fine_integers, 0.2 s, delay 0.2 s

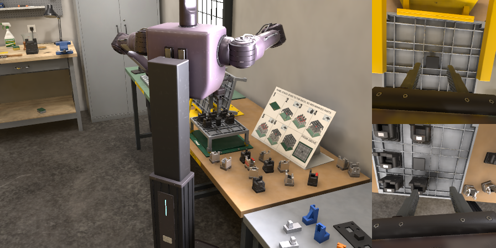R 339 13 209, 0 0 -100, -50 -87 0, 59. L 628 305 186, 66 -57 -48, 65 76 0, 50. Base. Camera -1256 -723 906, 79 45 -41, 49 -87 -2
33948,1275,20925,-30324,8139,-63,5945,62845,30481,18567,7319,19735,-4296,4971,0,0,0

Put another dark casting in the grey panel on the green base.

32208,-8289,18627,-31162,4120,52,5945,62843,30311,18534,7331,19754,-4277,4971,2,2,-1
